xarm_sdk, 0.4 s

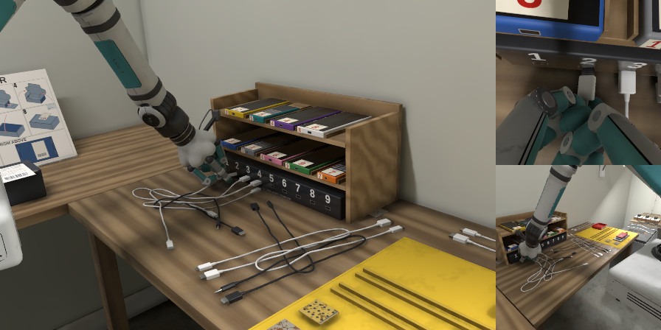R 651 249 22, 59 3 -81, -51 -76 -40, 5, tips 0 -3 141, -21 7 91, 9 11 152, 13 5 115, 9 -6 116. Base. Camera 159 -779 459, 45 82 -34, 86 -50 -7
arm.set_servo_cartesian([650.8, 249.1, 21.8, -153.3, -25.7, -46.3])
arm.set_gripper_position(26)
arm.move_thumb(0.0, -3.2, 140.7)
arm.move_index(-20.7, 7.2, 90.5)
arm.move_middle(9.2, 11.0, 152.0)
arm.move_ring(12.7, 5.3, 115.4)
arm.move_little(9.1, -6.3, 116.1)
base.move(0.0, 0.0, 0.0)

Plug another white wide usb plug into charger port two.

arm.set_servo_cartesian([645.5, 251.0, 21.6, -153.8, -26.1, -45.0])
arm.set_gripper_position(9)
arm.move_thumb(0.0, -1.8, 140.0)
arm.move_index(-20.6, 6.3, 94.0)
arm.move_middle(7.8, 7.5, 150.7)
arm.move_ring(12.1, 0.7, 111.4)
arm.move_little(11.7, -2.7, 111.8)
base.move(0.2, 0.1, 0.0)
